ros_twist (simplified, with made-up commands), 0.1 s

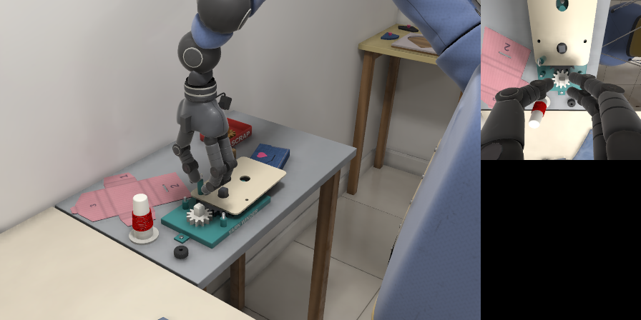R 553 131 108, 0 0 -100, -100 8 0, 25, tips 0 -24 176, 15 23 178, -15 23 178. Camera -22 822 653, 50 -71 -49, -82 -58 1

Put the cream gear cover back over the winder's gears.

twist: {linear: {x: -0.006, y: -0.207, z: 0.024}, angular: {x: -0.01, y: -0.04, z: 0.12}}
gripper: {position: 0.025}
thumb: {thumb_x: 0.000, thumb_y: 0.000, thumb_z: 0.000}
index: {index_x: 0.000, index_y: 0.000, index_z: 0.000}
middle: {middle_x: 0.000, middle_y: 0.000, middle_z: 0.000}
